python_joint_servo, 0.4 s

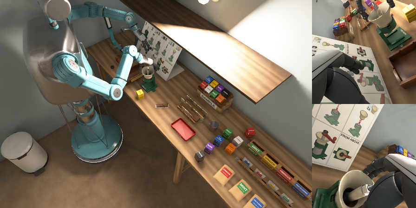R joints 37 5 -45 96 -4 -96 55, 505 -55 959, 0 0 -100, 97 -22 0, 84, tips 16 -2 125, 24 97 125, 7 96 126. L joints 65 43 -73 78 91 -50 -35, 541 201 953, 0 0 -100, -50 86 0, 96, tips 15 12 123, 21 -106 124, 4 -106 125. Torso joints 400. Base. Camera 188 -1109 2069, 20 56 -81, 94 -34 -1
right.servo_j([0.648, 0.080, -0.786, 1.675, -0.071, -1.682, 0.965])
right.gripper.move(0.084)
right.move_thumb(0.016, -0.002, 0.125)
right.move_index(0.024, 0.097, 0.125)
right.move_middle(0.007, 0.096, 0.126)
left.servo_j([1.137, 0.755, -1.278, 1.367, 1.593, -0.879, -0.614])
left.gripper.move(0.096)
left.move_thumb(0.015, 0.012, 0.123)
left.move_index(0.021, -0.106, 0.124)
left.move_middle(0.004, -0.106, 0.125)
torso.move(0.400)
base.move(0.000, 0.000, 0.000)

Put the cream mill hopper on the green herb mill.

right.servo_j([0.642, 0.098, -0.788, 1.688, -0.059, -1.659, 0.944])
right.gripper.move(0.070)
right.move_thumb(0.015, 0.002, 0.126)
right.move_index(0.024, 0.094, 0.126)
right.move_middle(0.007, 0.094, 0.126)
left.servo_j([1.137, 0.755, -1.279, 1.368, 1.591, -0.879, -0.612])
